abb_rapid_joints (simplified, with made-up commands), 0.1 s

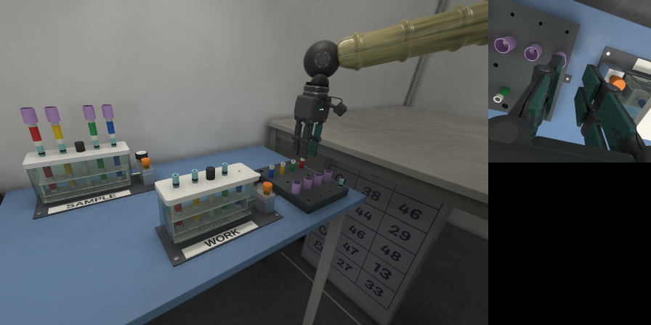R joints 153 41 34 110 -50 -73 39, 657 -267 1037, 0 1 -100, -2 100 1, 26. Torso joints 485. Camera 272 218 1244, 74 -53 -40, -56 -83 6
MoveAbsJ [153.0,41.4,33.9,110.2,-50.1,-73.4,38.9], v10, fine, tool0;
g_MoveTo 25.9;
Set_torso [484.9];

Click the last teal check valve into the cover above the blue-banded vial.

MoveAbsJ [154.9,46.2,30.2,111.6,-53.6,-74.3,36.5], v400, fine, tool0;
